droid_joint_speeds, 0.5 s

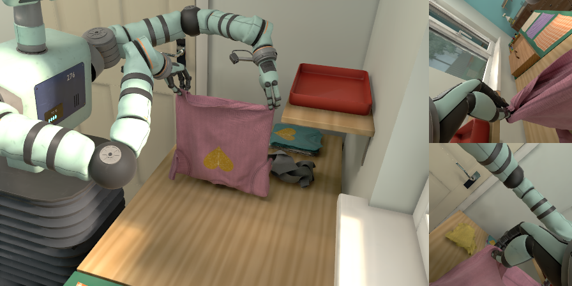R joints 83 14 -48 113 78 -88 55, 356 185 319, 16 26 -95, 25 92 30, 1, tips 13 35 103, 17 48 105, 3 48 104. L joints 95 69 -74 85 130 -56 -21, 614 187 319, 25 -5 -97, -41 90 -15, 0, tips 12 -31 106, 18 -42 105, 3 -41 106. Torso joints 228. Base. Camera 719 -689 723, -24 82 -52, 95 30 2

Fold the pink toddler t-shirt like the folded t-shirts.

[-0.41, 0.27, -0.07, 0.35, -0.18, 0.11, -0.14, 1.00, 0.000, 0.000, 0.000, 0.000, 0.000, 0.000, 0.000, 0.000, 0.000, 0.01, -0.21, -0.24, 0.11, -0.42, 0.36, 0.22, 1.00, 0.000, 0.000, 0.000, 0.000, 0.000, 0.000, 0.000, 0.000, 0.000, -0.002, 0.000, 0.000, 0.000]
